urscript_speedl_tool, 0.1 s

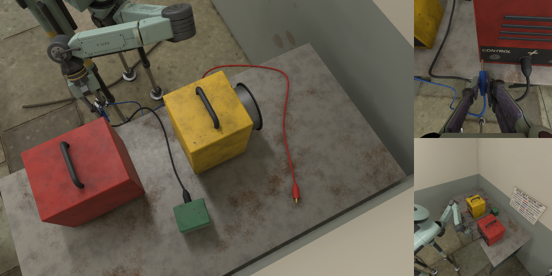R -377 987 457, 28 83 -48, -86 0 -50, 15. Base. Camera 1082, -1 94 35, 100 1 0

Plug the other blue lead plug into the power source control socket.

speedl(in_tool([-0.021, 0.071, 0.071, -0.10, 0.07, 0.18]), a=5)
rq_move(255)
set_base([0.000, 0.000, 0.00])
